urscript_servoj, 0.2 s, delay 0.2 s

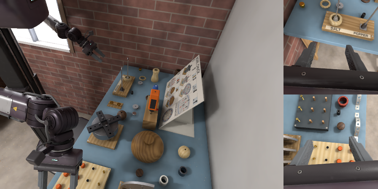R joints -23 30 24 98 17 -83 70, 299 -641 175, -11 -61 -79, -98 17 0, 72. L joints -39 32 -28 126 22 -33 12, 354 145 158, 73 -15 -67, -20 -98 0, 60. Torso joints 946. Base. Camera 484 -788 680, 13 73 -67, 99 -11 8
servoj([-0.4034, 0.5322, 0.4210, 1.7039, 0.3007, -1.4473, 1.2191]) # right
rq_move(88) # right
servoj([-0.6725, 0.5640, -0.4911, 2.1957, 0.3907, -0.5680, 0.2091]) # left
rq_move(117) # left
set_torso([0.946])
set_base([0.000, 0.000, 0.0000])

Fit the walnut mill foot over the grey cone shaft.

servoj([-0.3955, 0.5339, 0.4182, 1.6942, 0.2985, -1.4459, 1.2188]) # right
servoj([-0.6667, 0.5606, -0.4923, 2.1921, 0.3892, -0.5723, 0.2080]) # left
set_base([0.005, -0.005, 0.0105])
